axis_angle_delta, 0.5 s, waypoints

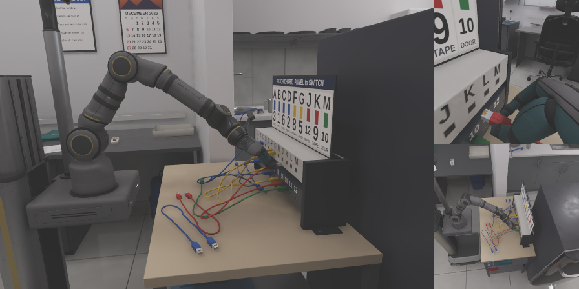R 605 -159 137, 65 4 -76, 6 -100 0, 3, tips 13 29 104, 13 51 105, 6 37 53. Base. Camera 352 -933 394, 12 97 -23, 99 -13 -3

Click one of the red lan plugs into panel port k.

position: 0.3 0.3 1.0; rotation: 0.04 0.73 -0.69 5.8; gripper: 0.0; thumb: 0.1 1.4 -0.5; index: 0.2 -1.5 -0.6; middle: 0.0 0.0 0.0
